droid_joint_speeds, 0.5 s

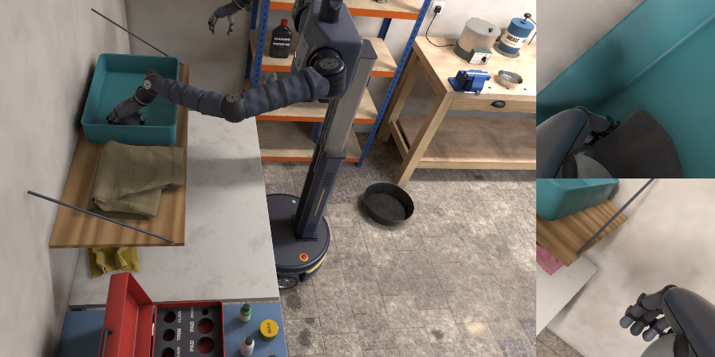R joints 14 121 -48 127 52 -10 55, 395 -442 1195, 9 1 -100, 99 10 9, 55, tips 15 12 124, 21 82 125, 4 82 125, -13 82 122, -27 84 109. L joints 76 19 -85 54 53 -54 46, 747 138 1118, 0 0 -100, -100 -1 0, 95, tips 15 8 124, 21 -102 125, 4 -102 125, -12 -102 122, -28 -101 104. Torso joints 930. Base. Camera 493 1382 2204, -16 -66 -73, -99 10 13

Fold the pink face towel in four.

[0.00, 0.00, 0.00, 0.00, 0.00, 0.00, 0.00, 0.43, 0.000, 0.000, 0.000, 0.000, 0.000, 0.000, 0.000, 0.000, 0.000, 0.000, 0.000, 0.000, 0.000, 0.000, 0.000, 0.07, 0.03, 0.04, 0.06, 0.03, -0.10, -0.02, 0.00, 0.000, 0.000, 0.000, 0.000, 0.000, 0.000, 0.000, 0.000, 0.000, 0.000, 0.000, 0.000, 0.000, 0.000, 0.000, 0.000, 0.000, 0.000, 0.000]
